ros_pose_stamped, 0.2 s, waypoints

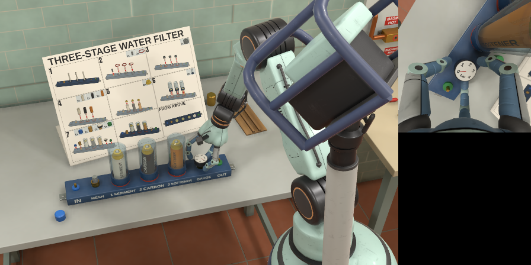R 365 -280 61, 31 20 -93, 65 -76 5, 55, tips 0 -36 146, 30 18 146, -30 18 147. Base. Camera -3 930 1266, 22 -72 -65, -95 -30 1
pose: {position: {x: 0.3653, y: -0.2802, z: 0.0606}, orientation: {x: -0.919, y: -0.347, z: -0.181, w: 0.039}}
gripper: {position: 0.0546}
thumb: {thumb_x: 0.0000, thumb_y: -0.0357, thumb_z: 0.1462}
index: {index_x: 0.0303, index_y: 0.0176, index_z: 0.1464}
middle: {middle_x: -0.0304, middle_y: 0.0176, middle_z: 0.1469}
base: {forward: 0.0000, left: 0.0000, turn_left: 0.000}

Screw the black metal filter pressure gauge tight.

pose: {position: {x: 0.3656, y: -0.2797, z: 0.0607}, orientation: {x: -0.918, y: -0.351, z: -0.182, w: 0.039}}
thumb: {thumb_x: 0.0000, thumb_y: -0.0356, thumb_z: 0.1462}
index: {index_x: 0.0301, index_y: 0.0172, index_z: 0.1460}
middle: {middle_x: -0.0300, middle_y: 0.0176, middle_z: 0.1471}
base: {forward: 0.0000, left: -0.0002, turn_left: 0.001}
